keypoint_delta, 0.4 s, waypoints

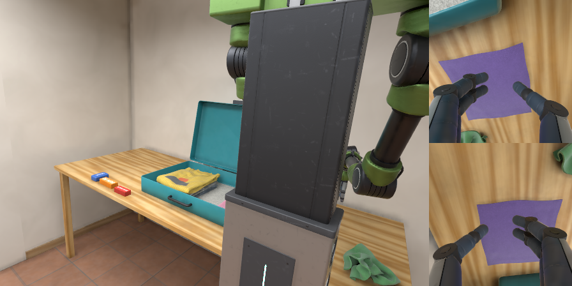R 649 484 1100, -2 100 -3, -58 -3 -81, 38, tips 0 -28 146, 12 27 147, -12 27 147. L 472 485 1228, -3 100 -2, 82 4 57, 39, tips 0 29 146, 12 -27 147, -12 -27 147. Base. Camera 636, 1 23 97, 100 -6 0

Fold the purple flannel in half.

R499499498498500497503500505t500500500i500500500m500500500 L498499498505499503498499498t500500500i500500500m500500500 B552499498
